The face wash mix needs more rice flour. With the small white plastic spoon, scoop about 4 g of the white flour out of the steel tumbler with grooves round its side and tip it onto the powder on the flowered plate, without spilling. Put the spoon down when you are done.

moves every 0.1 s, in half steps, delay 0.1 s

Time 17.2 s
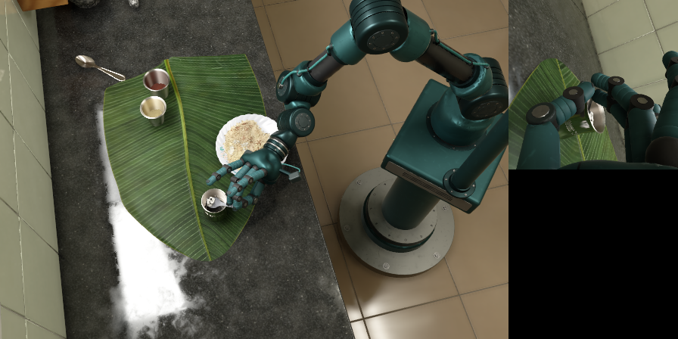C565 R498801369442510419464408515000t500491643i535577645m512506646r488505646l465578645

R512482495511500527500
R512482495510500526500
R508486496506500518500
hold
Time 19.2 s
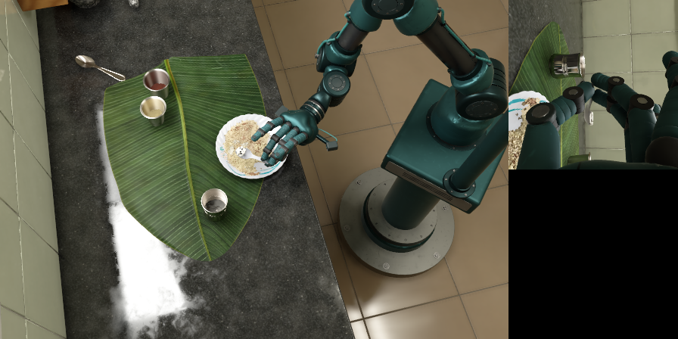C565 R518797397436509424489401498000t500491643i535577645m512505646r488505646l465578645

R533538564509498476500
R524540549508498475500
R516538537509496474500
R506530518516494474500
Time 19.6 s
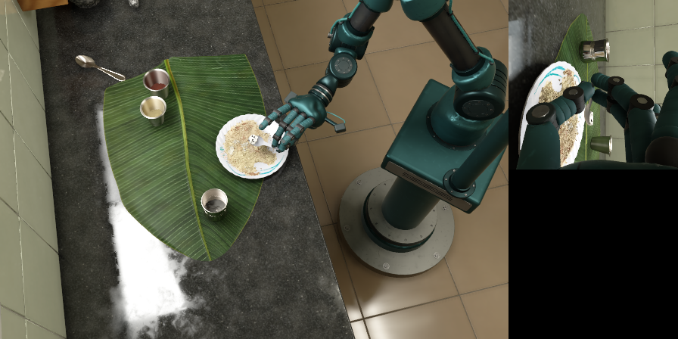C565 R525806410440525424472405491000t500491643i535577645m512505646r488505646l465578645

R498516506525490474500
R493508499529488475500
R493502499530488473500
R494500498530486476500
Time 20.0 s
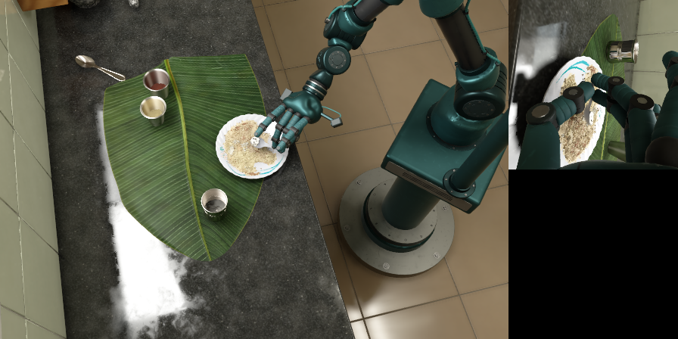C565 R524809411450545426459413474000t500491643i535577646m512505646r488505646l465578645

R494496498532486477500
R494496498531486479500
R494494498531486479500
R495494496532486480500
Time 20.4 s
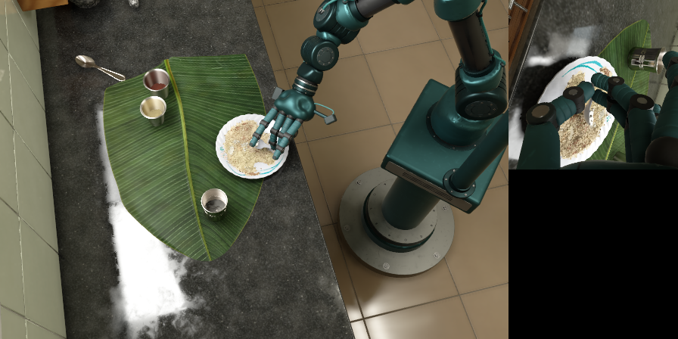C565 R524809411466567434450428452000t500492643i535577646m512505646r488505646l465578645

R497494495532486483500
R497496495531484484500
R495498496532484483500
R497498495532484483500
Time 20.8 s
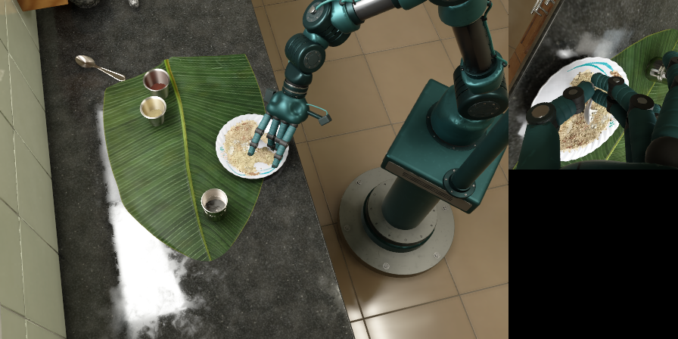C565 R523808410482584449448447432000t500492643i535577646m512505646r488505646l465578645

R498498493532486483500
R497498495532486483500m500482491r500483491
R497498495531486484500
R497494495530486486500
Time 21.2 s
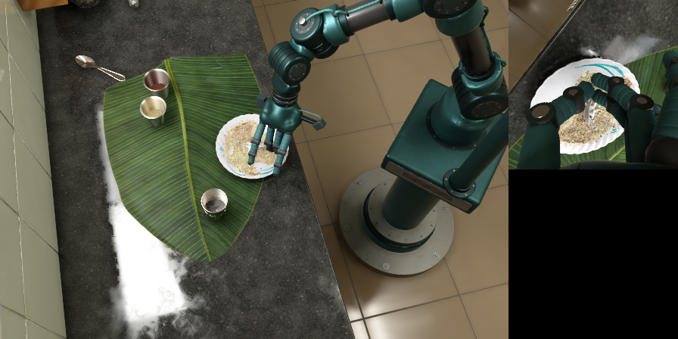C565 R523808410499596471452474416000t500492643i535577646m512505646r488505646l465578645

R499492494526488488500
R500496497515492492500
hold
hold
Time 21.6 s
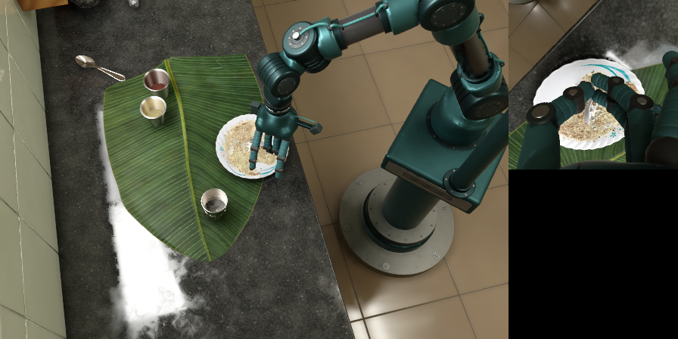C565 R523807409506598482456487411000t500492643i535577646m512505646r488505646l465578645

hold
hold
hold
hold
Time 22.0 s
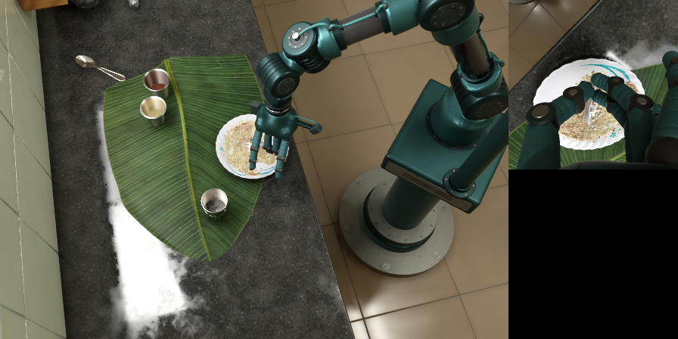C565 R523807409506598482456487411000t500492643i535577646m512505646r488505646l465578645

R500498500
R500486500495502503500
R498474499491506505500
R492466488485516506500
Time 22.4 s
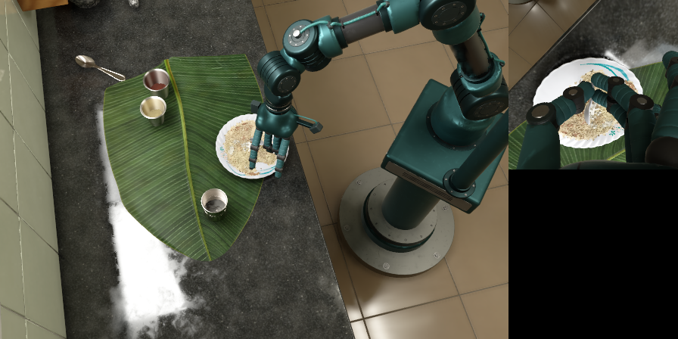C565 R523804409504598479455483412000t500492643i535577646m512505646r488505646l465578645

R483466473479526506500
R480464465476532506500
R480464465476532506500
R477466468478532505500
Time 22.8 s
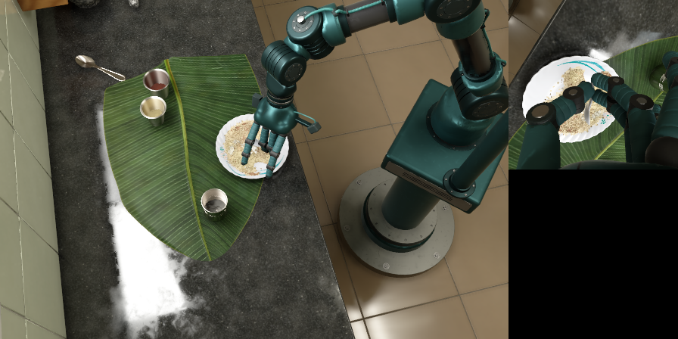C565 R519798403496594467441471425000t500492643i535577646m512505646r488505646l465578645

R477468468478532505500
R477470468476532506500t500519490m500482490
R479470469478530508500
R477470471478532508500
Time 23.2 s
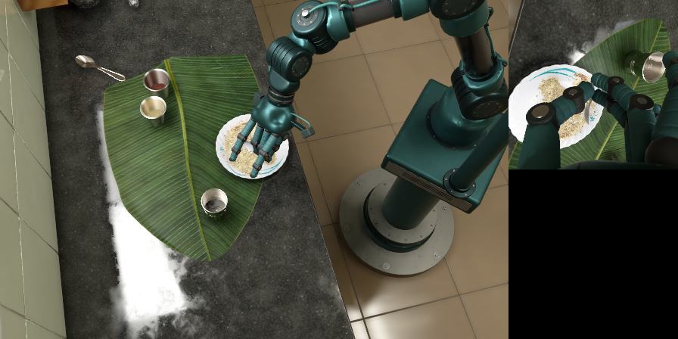C565 R515791396483588455427458445000t500491643i535577646m512505646r488505646l465578645

R477472471478532508500
R476474472476532506500
R476474472476530506500
R478476474478530508500
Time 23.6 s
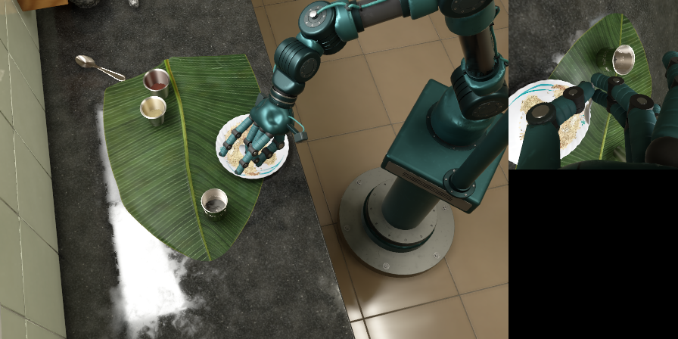C565 R509784390467578447419447474000t500491643i535577646m512505646r488505646l465578645

R479478475478532508500
R479478475478532508500
R478480476479532506500
R479480475476532506500
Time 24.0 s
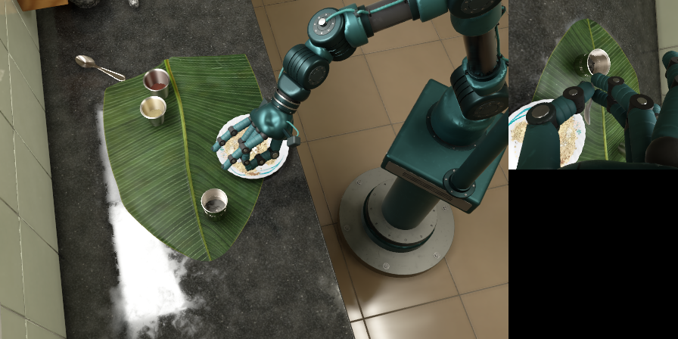C565 R504780384451567445419442501000t500491643i535577646m512505646r488505646l465578645

R479484478478532508500
R479486478478532508500
R478486479479532506500
R480488481479532506500
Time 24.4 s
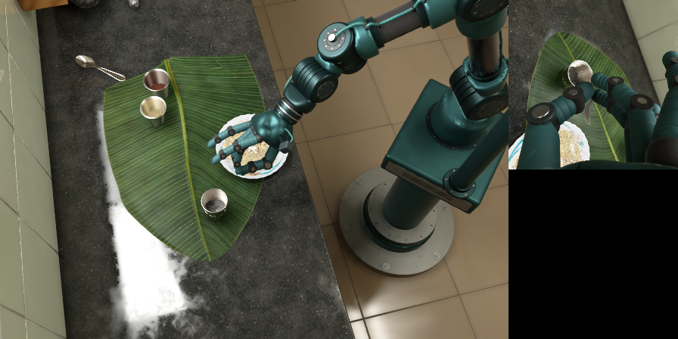C565 R499776380436556448425441528000t500491643i535577646m512505646r488505646l465578645

R481490482478532508500
R481492482478532508500
R483492483479532506500
R483494483479532506500
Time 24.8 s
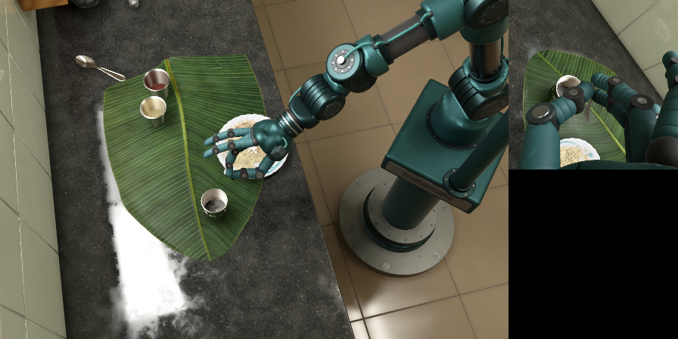C565 R496774376424547455435443550000t500491643i535577646m512505646r488505646l465578645

R484496484478532508500
R484498484478532508500
R484498484479532506500
R484498484479532506500
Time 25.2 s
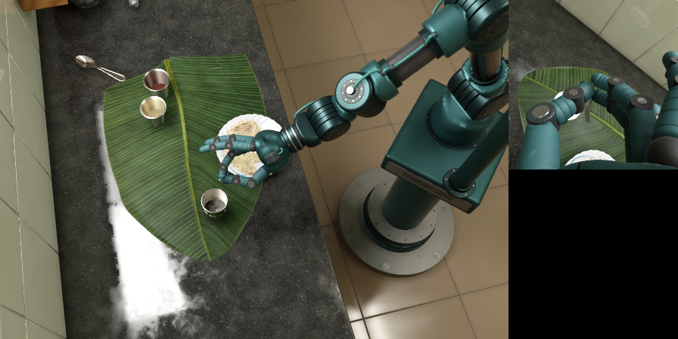C565 R492773374414537466451451572000t500491643i535577646m512505646r488505646l465578645

R484502484479532506500
R486502483478532508500
R487508484478532508500
R487510484478534508500
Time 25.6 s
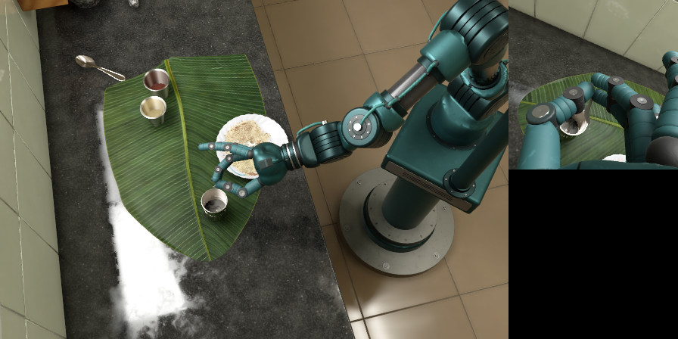C565 R489773371406530481470462587000t500491643i535577646m512505646r488505646l465578645

R487516484479534506500
R489530485481530505500
R490540487483524504500
R494530492492514504500
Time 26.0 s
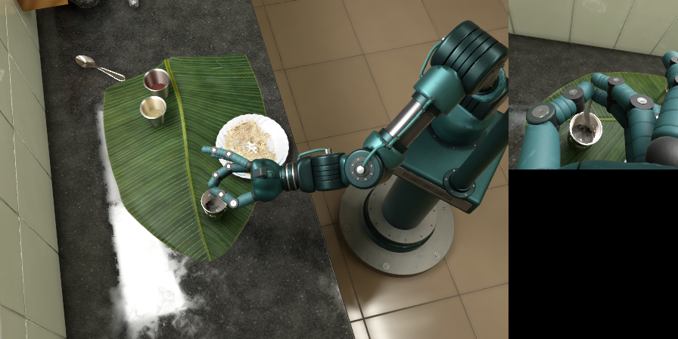C565 R486778368403525498492475596000t500491643i535577646m512505646r488505646l465578645

Rm500481489
R500502500
hold
hold
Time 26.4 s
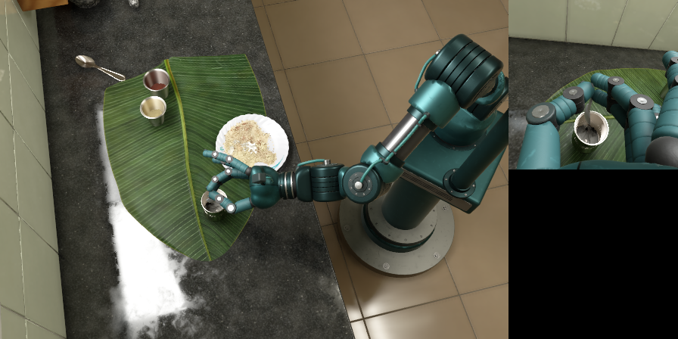C565 R486780367403524501496477597000t500491643i535577646m512505646r488505646l465578645

R502526501496500499500
R502554504494502498500
R501572506494500498500
R500570503494500498500
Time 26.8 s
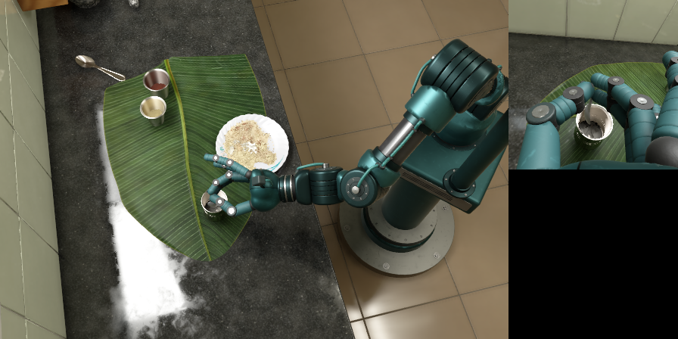C565 R486787368403525501496479598000t500491643i535577646m512505646r488505646l465578645

R500558503
R500548500
R500530497502500501500
R501520496504500501500
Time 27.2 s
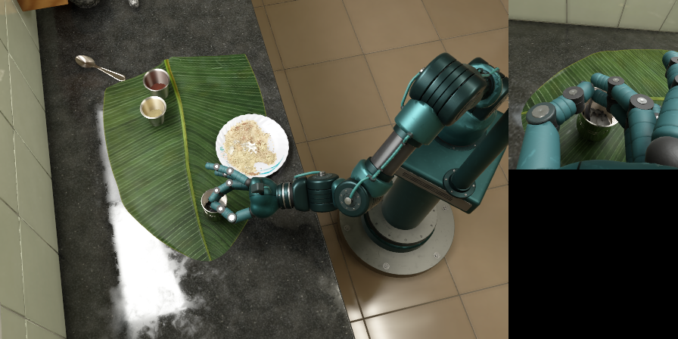C565 R486799368403525501496482598000t500491643i535577646m512505646r488505646l465578645

R501512496504500501500
R500512497504500501500
hold
hold
